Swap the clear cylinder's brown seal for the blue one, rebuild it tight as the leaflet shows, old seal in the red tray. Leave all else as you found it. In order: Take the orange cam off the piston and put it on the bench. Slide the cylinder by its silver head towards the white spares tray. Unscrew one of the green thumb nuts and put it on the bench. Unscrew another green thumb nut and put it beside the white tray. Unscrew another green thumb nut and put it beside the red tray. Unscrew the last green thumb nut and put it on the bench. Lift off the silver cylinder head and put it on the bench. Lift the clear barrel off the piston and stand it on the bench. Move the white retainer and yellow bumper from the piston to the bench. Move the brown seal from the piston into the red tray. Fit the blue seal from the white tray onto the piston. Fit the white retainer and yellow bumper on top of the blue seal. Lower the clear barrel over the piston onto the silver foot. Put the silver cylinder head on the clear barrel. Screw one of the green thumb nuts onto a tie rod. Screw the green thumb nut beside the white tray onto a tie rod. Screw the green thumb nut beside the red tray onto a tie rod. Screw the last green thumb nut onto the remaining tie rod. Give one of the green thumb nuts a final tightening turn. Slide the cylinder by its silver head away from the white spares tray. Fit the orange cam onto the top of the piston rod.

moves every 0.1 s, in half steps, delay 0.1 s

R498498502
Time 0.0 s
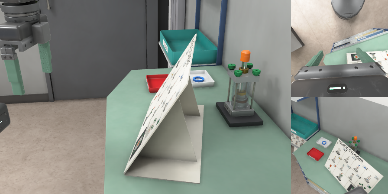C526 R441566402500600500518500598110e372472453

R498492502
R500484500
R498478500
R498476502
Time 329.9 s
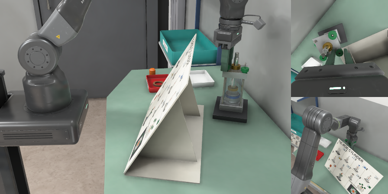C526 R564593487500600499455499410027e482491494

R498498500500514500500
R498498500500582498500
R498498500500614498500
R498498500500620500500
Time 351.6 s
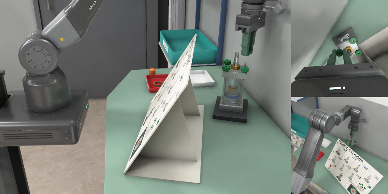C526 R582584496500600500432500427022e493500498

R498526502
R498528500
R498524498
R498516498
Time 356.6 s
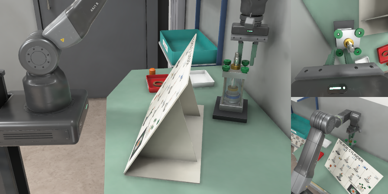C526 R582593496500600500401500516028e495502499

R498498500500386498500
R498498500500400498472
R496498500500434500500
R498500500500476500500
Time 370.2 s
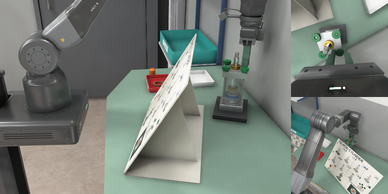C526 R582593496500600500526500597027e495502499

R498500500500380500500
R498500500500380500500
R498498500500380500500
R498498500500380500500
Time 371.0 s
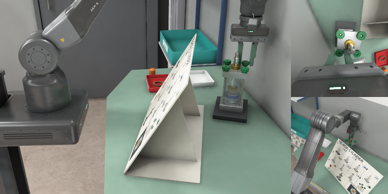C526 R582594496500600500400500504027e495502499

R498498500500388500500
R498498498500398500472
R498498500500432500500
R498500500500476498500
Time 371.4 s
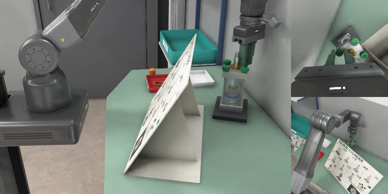C526 R582594496500600500427500432026e495502499

R498500500500540500500
R498500500500592500500
R498500500500616500500
R498500500500620500500
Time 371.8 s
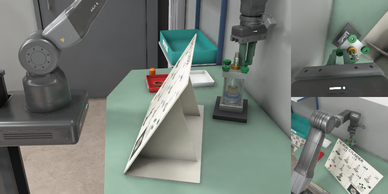C526 R582594496500600500406500465021e495502499

R498500500500620500500
R496500500500620500500
R496500500500620500500
R496500500500618500500
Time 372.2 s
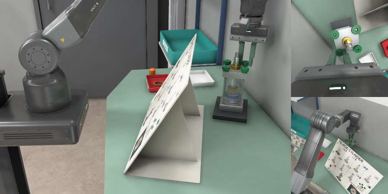C526 R582594496500600500415500552021e495502499

R496500500500618500500
R498500500500620500500
R498500500500620500500
R498500500500620500500
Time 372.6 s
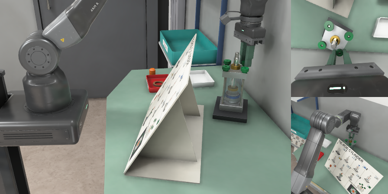C526 R582594496500600500487500599021e495502499

R496500500500620500500
R496500500500620500500
R496500500500618500500
R498500500500618500500
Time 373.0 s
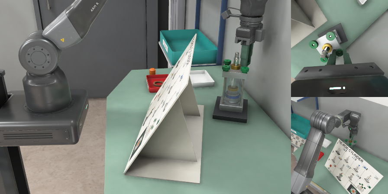C526 R582594496500600500569500572021e495502499

R498500500500620500500
R498498500500620500500
R498498500500614500500
R498498500500602500510
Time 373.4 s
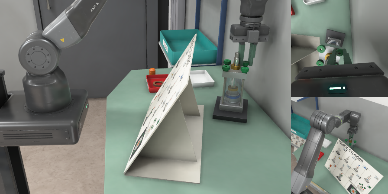C526 R582594496500600500600500491021e495502499

R498498500500566500507
R498498500500532500500
hold
hold
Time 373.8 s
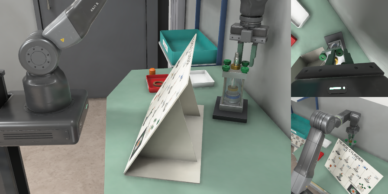C526 R582594496500600500587500451028e495502499

hold
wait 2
R496500500500450500500
R496500500500400500500
R498498500500382500500
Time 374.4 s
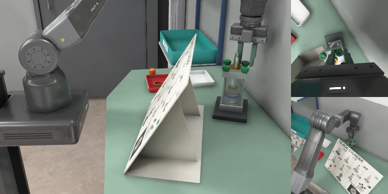C526 R582594496500600500593500464028e495502499

R498498498500382500500
R498498498500382500500
R498498498500380500500
R498498500500380500500
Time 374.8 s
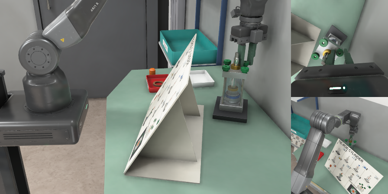C526 R582594496500600500587500550028e495502499

R498498500500380500500
R498498498500380500500
R498498500500382500500
R498500500500382500500
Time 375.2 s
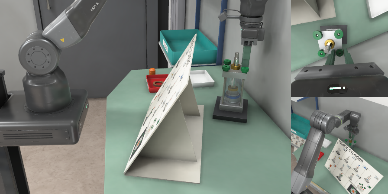C526 R582594496500600500515500599028e495502499

R498500500500380500500
R498498500500380500500
R498498500500380500500
R498498500500380500500
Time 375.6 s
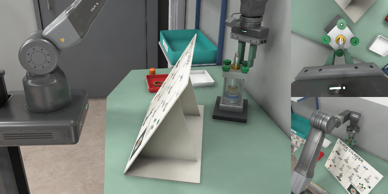C526 R582594496500600500432500573028e495502499

R498498500500382500500
R498498500500382500500
R498498500500382500500
R498498500500386498500
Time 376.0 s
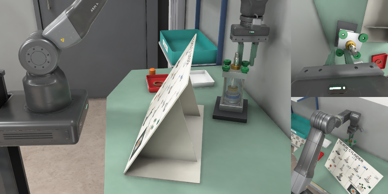C526 R582594496500600500400500493028e495503499

R496498500500398498472
R496498500500432500500
R498500500500476500500
R500500498500540500500
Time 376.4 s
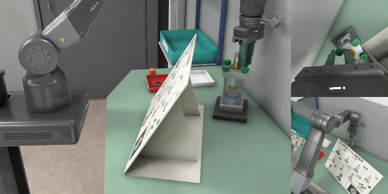C526 R582594496500600500429500429028e495502499

R498500498500592500500
R498500498500616500500
R498500498500620500500
R498500498500620500500
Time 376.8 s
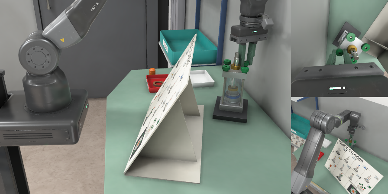C526 R582594496500600500403500476022e495502499

R496500498500620500500
R496500498500620500500
R496500498500620500500
R496500498500620500500
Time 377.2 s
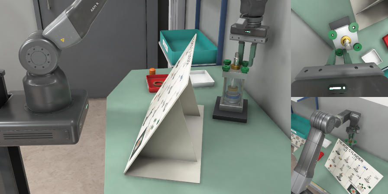C526 R582594496500600500421500561022e495502499

R496500498500620500500
R496500498500618500500
R496500500500618500500
R496500500500620500500
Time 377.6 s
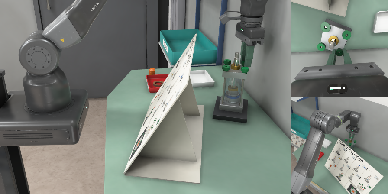C526 R582594496500600500498500600022e495502499

R496500500500620500500
R496500500500620500500
R496500500500620500500
R496500500500620500500
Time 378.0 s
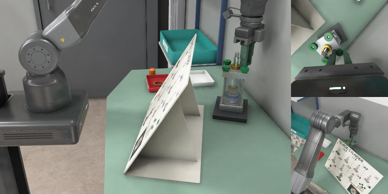C526 R582594496500600500577500564022e495502499

R496500502502620500500
R498500500500616500500
R498498498500604500510
R496498500500568500506
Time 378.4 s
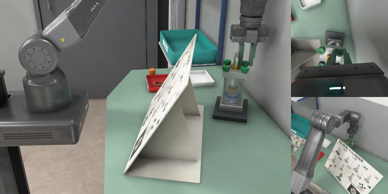C526 R582594496500600500598500482021e495502499

R496498500500526500500
R496498500500464500500
R498498500500410500500
R500498500500386500500
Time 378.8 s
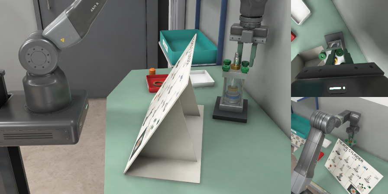C526 R582594496500600500594500466027e495502499

R498500500500382500500
R498498500500382500500
R498498500500382500500
R498498500500390500500
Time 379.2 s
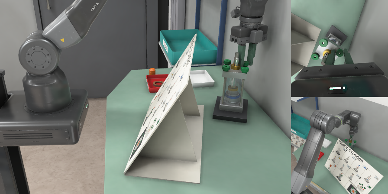C526 R582594496500600500587500550027e495502499

R498498500500404500472
R498498498500436500500
R498498498500476500500
R498498500500538500500
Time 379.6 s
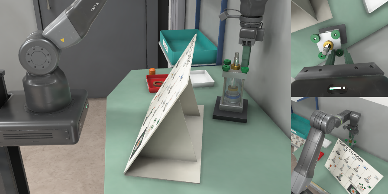C526 R582594496500600500536500593027e495502499

R498498500500592500500
R498498500500616500500
R498498500500622500500
R498498500500622498500
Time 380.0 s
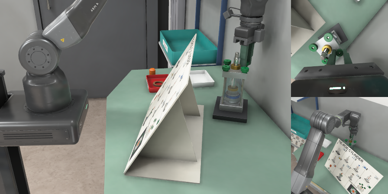C526 R582594496499600500577501563023e495503499

R498498500500614498500
R496498500500576500500
R498498500500536500500
hold
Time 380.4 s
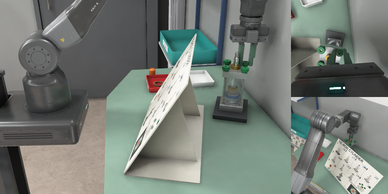C526 R582594496500600500600500493022e495502499

hold
R496498498500504500510
R496498498500504500506
R496498498500502500500
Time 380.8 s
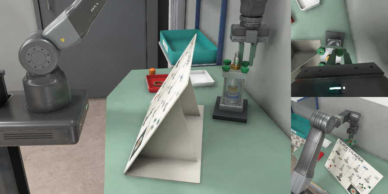C526 R582594496500600500599500488022e495502499

hold
R498496500
R500480500
R498456500
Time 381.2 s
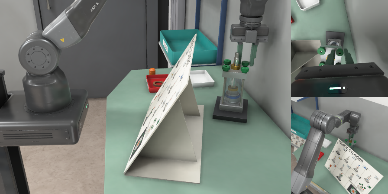C526 R582594496500600500599500487028e495502499

R494420501
R490392503500498500500
R479382506500486500500
R471392509500466500500
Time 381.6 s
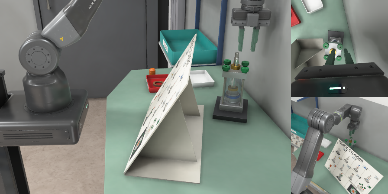C526 R581578496500600500599500488028e490498498

R465426510500434500500
R463466510500408500500
R465502510500396502500
R469524508500392502500
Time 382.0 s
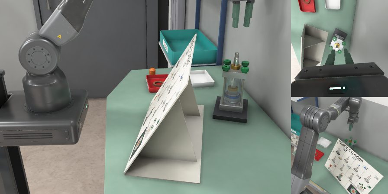C526 R574562498500600500594500533028e482491498

R477538505500392500500
R483542504500392500500
R488544503500392500500
R490546501500392500500
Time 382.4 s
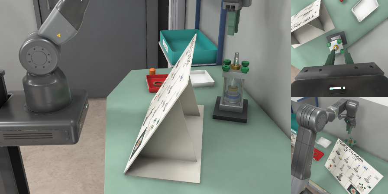C526 R569569500500600500541500591028e479489499

R492546501500396500500
R494544501500406500500
R496538500500434500500
R496530500500464500500
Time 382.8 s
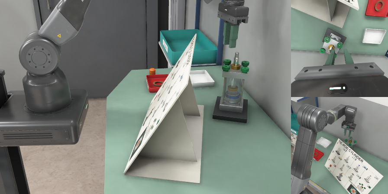C526 R568579500500600500467500594028e481490499

R498518500500486500500
hold
hold
hold
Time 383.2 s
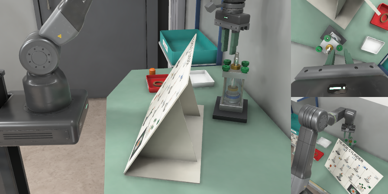C526 R568584500500600500451500587028e482491500

R498506500
R498516500
R498532500
R498540498
